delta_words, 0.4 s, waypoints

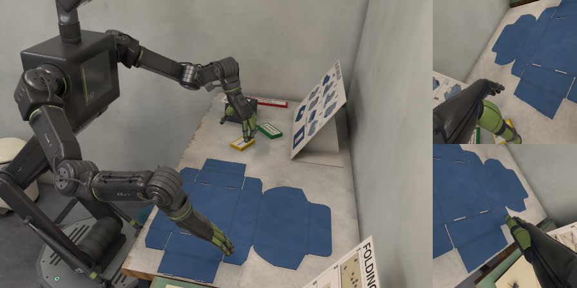R -41 748 729, -22 97 -9, 93 24 29, 30, tips 56 104 75, 27 144 97, 5 153 102, -17 144 97, -40 123 85. L 91 709 1269, -15 97 17, -75 -22 62, 96, tips 15 12 123, 21 -106 124, 4 -106 125, -13 -107 122, -28 -104 102. Base. Camera 1614, 2 52 86, 100 -4 0

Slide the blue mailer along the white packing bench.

R right 0 close 1t499500500i500500500m500500500r500500500l500500499 L left 24 down 42 near 27 tipnear 1 cw 2 tipleft 3 B500500500
